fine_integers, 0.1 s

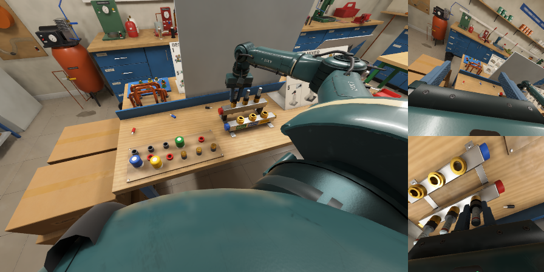R 480 -506 122, 1 0 -100, 52 85 1, 26. L 406 194 509, 88 -42 -23, -36 -90 25, 110. Base. Head -35 50. Camera 93 -45 518, 53 -37 -76, -58 -82 0
48013,-50554,12175,8522,30155,53,2553,40623,19363,50933,21685,-1950,16103,11000,0,0,0,-6135,8644

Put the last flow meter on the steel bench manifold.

47970,-50518,11808,8526,30181,61,45,40565,19377,50919,21683,-1951,16106,11000,-12,-2,-1,-6106,8627
